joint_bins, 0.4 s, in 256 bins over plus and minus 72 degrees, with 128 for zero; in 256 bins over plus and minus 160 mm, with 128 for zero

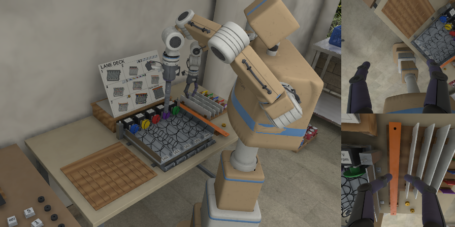R joints 54 81 -91 81 -55 1 -135, 235 -590 119, -2 2 -100, -71 -70 0, 26, tips 0 -21 146, 0 21 146. L joints 136 3 -116 82 -76 48 -106, 392 110 496, 0 0 -100, 0 -100 0, 126, tips 0 75 146, 0 -74 147. Torso joints 722. Base. Camera 410 1135 1105, -3 -83 -55, -100 -2 9

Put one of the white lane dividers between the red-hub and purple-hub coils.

107 138 117 115 159 146 116 33 128 130 128 128 125 128 128 128 128 128 128 128 128 255 128 128 128 128 128 128 128 128 128 128
